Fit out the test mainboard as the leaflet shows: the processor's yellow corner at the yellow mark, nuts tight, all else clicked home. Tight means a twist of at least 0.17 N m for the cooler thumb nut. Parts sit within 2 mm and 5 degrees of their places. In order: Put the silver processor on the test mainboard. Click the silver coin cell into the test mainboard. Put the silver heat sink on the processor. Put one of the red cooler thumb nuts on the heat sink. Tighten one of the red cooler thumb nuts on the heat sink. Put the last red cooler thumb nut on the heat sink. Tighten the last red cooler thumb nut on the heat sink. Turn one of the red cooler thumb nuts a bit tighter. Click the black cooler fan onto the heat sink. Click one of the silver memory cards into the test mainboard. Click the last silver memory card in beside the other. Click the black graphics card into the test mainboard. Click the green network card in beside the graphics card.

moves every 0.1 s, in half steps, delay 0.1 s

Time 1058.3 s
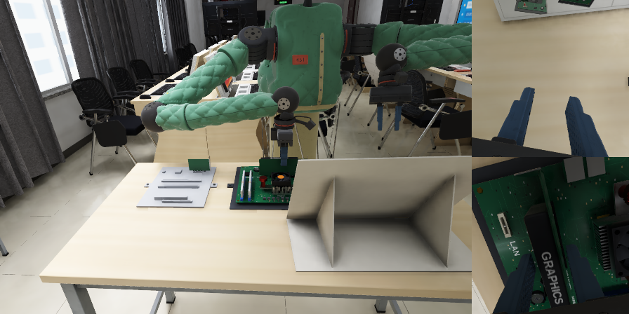C526 R532612475499600500491500400034e417578519 L610581459493592461407508537034e736523506

R501486502
R501462502
R486442503497500499500
R461432508488500499500
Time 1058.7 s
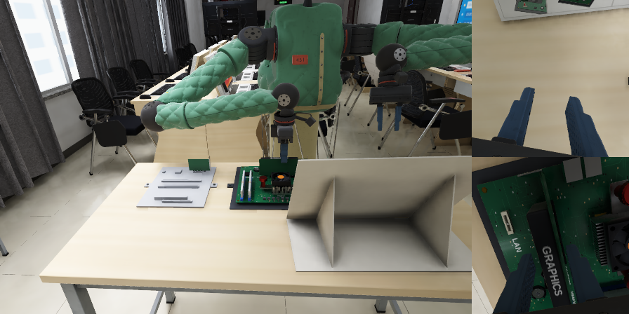C526 R532606475500600499491499400034e416575518 L610581458493592461407508537034e736523506

R433442513481500498500
R410454516475500499500
R397470517474500502494
R393480519478500504500
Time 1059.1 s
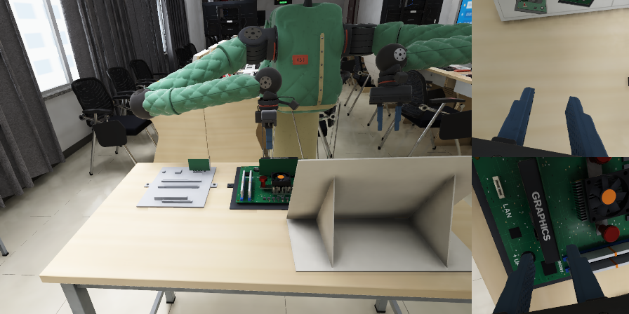C526 R515597478500599483491483402034e400563535 L610581459493592461407508537034e736523506

R394486521487500506500
R395492523496502506500
R394496525501502506500
R394500525503502505500
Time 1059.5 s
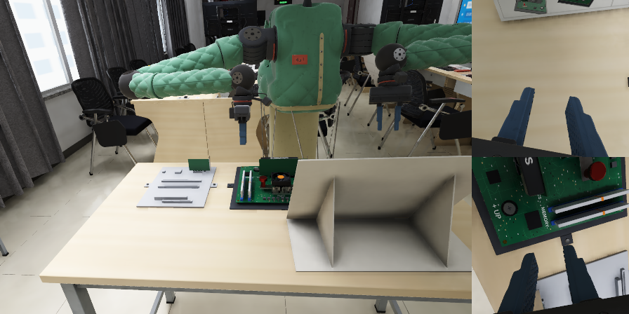C526 R493595482496598478491478403028e387548558 L610581458493592461407508537034e736523506

R394504525504500504500
R400508527511500504500
R401514529516500501500
R402522528522500496500
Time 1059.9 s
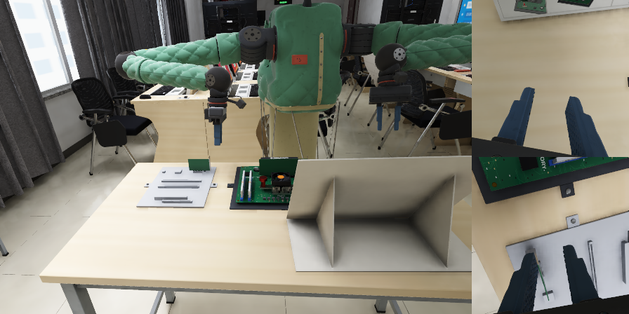C526 R471598487494599485492485402028e380532579 L609581459493592461407508537034e736523506

R413530527522500491500
R429536524520500490500
R452536517513500494500
R476530510507500496500
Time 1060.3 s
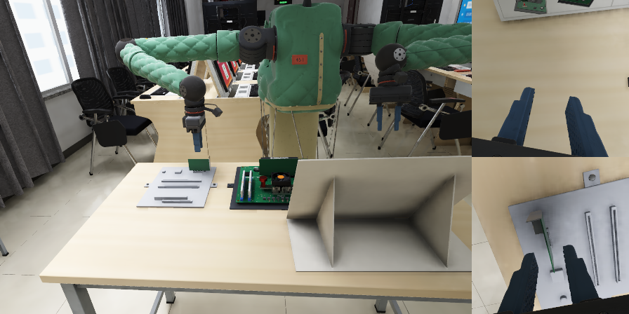C526 R455605492500600499491499400028e379523589 L609581459493592461407508537034e737523506

R492522506
R497508504
hold
hold
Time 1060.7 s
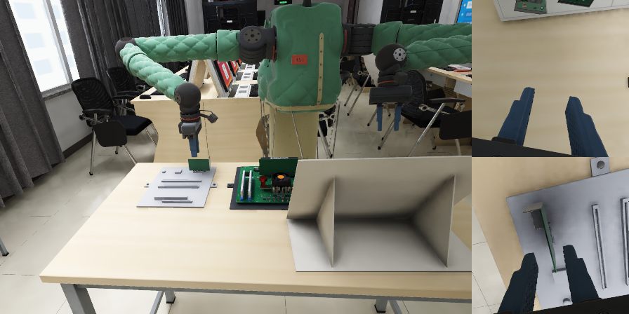C526 R454608492501600500491500400028e379522590 L609581458493592461407508537034e737523506

hold
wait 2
R504496500
hold
hold
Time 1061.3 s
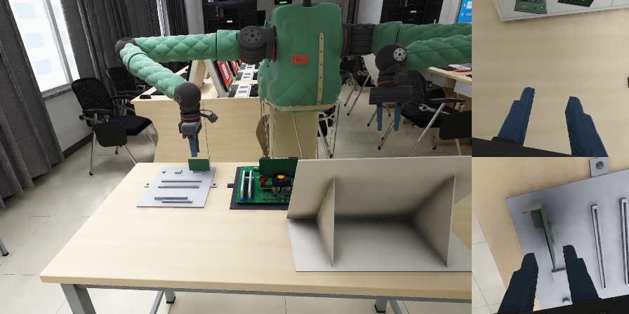C526 R454608492501600500491500400028e379523590 L609581458493592461407508537034e737523506

hold
R502520504501502502500
R500542504
R500546504
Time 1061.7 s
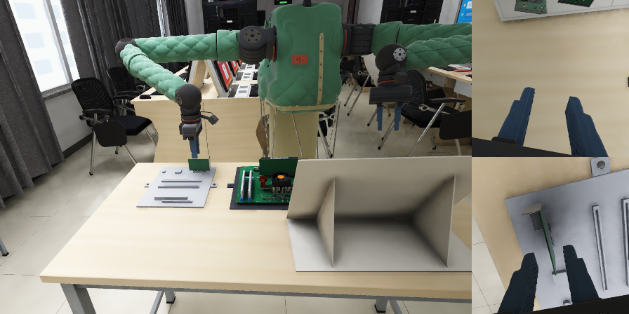C526 R454613492500600501490501400028e379524588 L610581459493592461407508537034e737523506

R500534504
R502516504
hold
hold
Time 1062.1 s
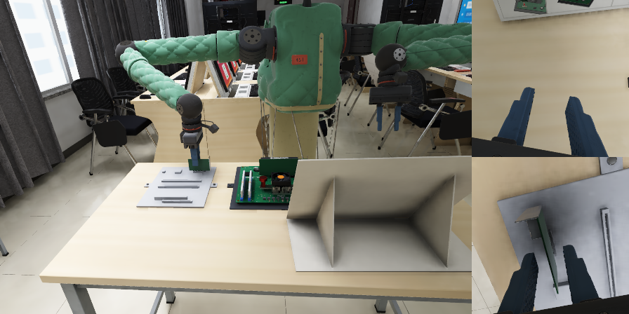C526 R454618492500600501490501400028e379526587 L609581458493592461407508537034e737523506

R501498502498500501472
R501498502
hold
hold
hold
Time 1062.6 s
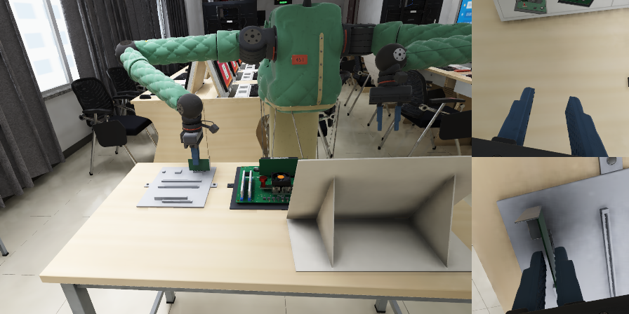C526 R454618492500600500490500400001e379526588 L609581458493592461407508537034e737523506

hold
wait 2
R503480501
R505464502
R518450500496500502500
